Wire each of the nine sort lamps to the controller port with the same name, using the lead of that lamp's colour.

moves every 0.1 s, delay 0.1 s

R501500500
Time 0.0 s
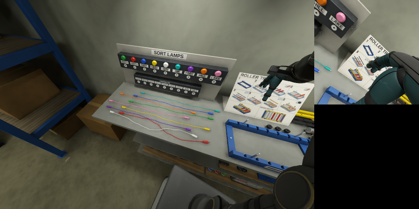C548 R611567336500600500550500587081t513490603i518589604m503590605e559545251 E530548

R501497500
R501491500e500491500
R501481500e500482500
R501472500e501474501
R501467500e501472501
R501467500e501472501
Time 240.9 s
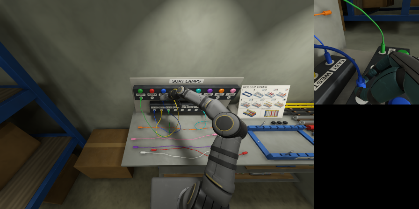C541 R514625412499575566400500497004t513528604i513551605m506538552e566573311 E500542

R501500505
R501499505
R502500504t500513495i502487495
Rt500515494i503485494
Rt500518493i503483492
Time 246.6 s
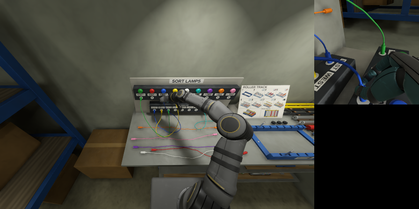C541 R514625410499571571400500499000t514530604i514546604m505537561e569572309 E500542

Ri501495498m500500497
Rt499507498i501494498
Rt499508498i501493498m500500497
R501500505t500509497i501492497
R501499506t500510497i501491497m500500498
R501499508t499512496i501490496m500500498
R502499510t499513495i501489496
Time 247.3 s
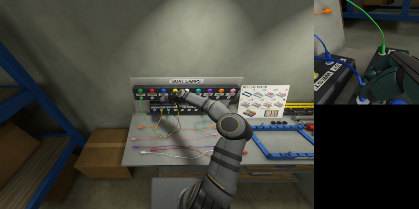C541 R514625410499571571400500499000t515530604i515545604m505537556e569573309 E500542

R502499512t499514495i501488495
R503499514
Ri503487494m500501499
hold
R503500508
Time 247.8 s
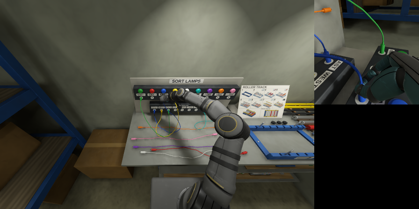C541 R514625412499571570400500498000t517532604i518545604m505538554e568574311 E500542

R501500503
R500501499
R499500497
R498500497
R498499498
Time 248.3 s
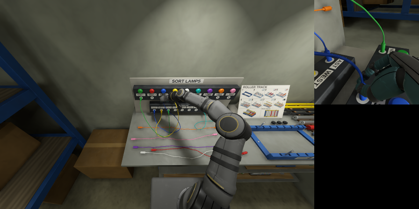C541 R514625411500571571400500499000t515534603i519544604m505538554e568573309 E500542

hold
hold
R500499500i497490496m500500499
R501500501t500505498i497495498m500499501
Rt499494500i496506500m500499505
R501498501t499486501i497515501m500498507
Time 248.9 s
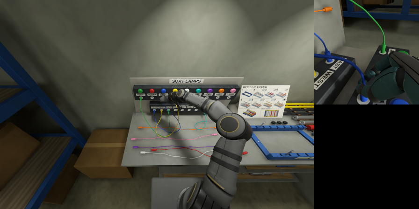C541 R515626410500571571400500499000t514533603i516544604m505538554e569573309 E500542

R501493495t498485501i497517501m500499507
R500487486t499488501i497515501m500499503
R500480478500501500500t500495500i499505500m500500502
R501476473t500499500
R503476475499504500500i500498500m500501501
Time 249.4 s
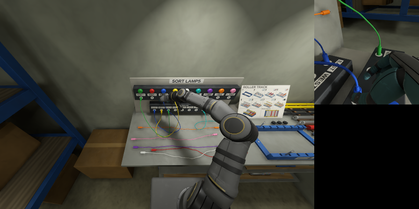C541 R515620405500570571400500500018t513518604i512561605m505536561e570568303 E500542

R505479479499507500500
R508485487500512500500
R510490494500517500500i500499500
R513495498500521500500
R514497500499523500500
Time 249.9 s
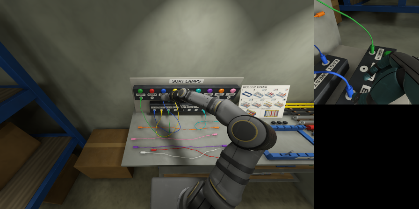C541 R518615400510571570401500514017t512519604i512560605m505537562e567560296 E500542

R515498501500525500500
R515498501500525500500
R515497501500525500500
R515497501500525500500
R515495501500525500500
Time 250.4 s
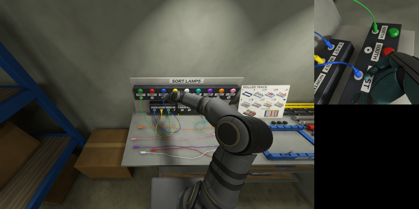C541 R524615400532571562411501546017t512519604i512560605m505537562e553552290 E500542

R516495502501525500500
R517495502501525500500
R517495502501525500500
R517495502501525500500
R517495503501526499500
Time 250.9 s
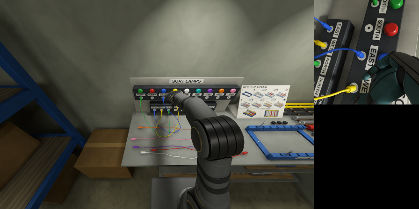C541 R530614400551572548431500573017t512519604i512560605m505537562e535550287 E500542

R517495503501526499500
R517495503500526499500
R517495500500526499500
R517496495500526500500
R517498487500525500500
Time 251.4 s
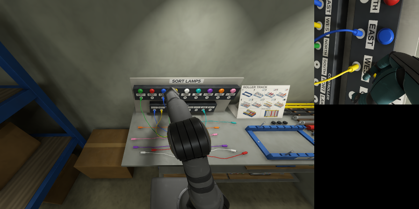C541 R537612400565571527461501592017t512519604i512560605m505537562e521554288 E500542

R517498480501525500500
R517498477501524499500e486504494
R516497478500523499500e489504496
R514498482500519499500
R510499486500514500500
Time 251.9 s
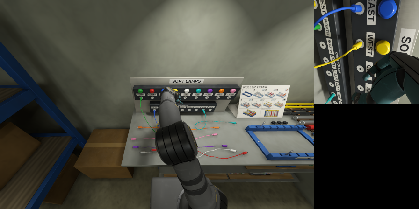C541 R544611391570571503495500600017t512519604i512560605m505537562e513557287 E500542

R506499491500509500500
hold
R502500499
hold
hold
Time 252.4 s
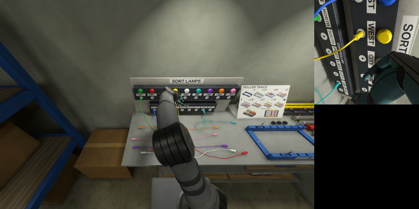C541 R546611388571571498503500600017t512519604i512560605m505537562e512558287 E500542

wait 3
R502500501
hold
hold
R501500500
hold
hold
B500498500
B500491500
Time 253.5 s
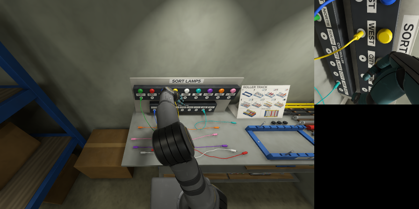C541 R546611388571571498503500600017t512519604i512560605m505537562e513558287 E500542

B500479500
B500466500
B500456500
B500447499
B500440499
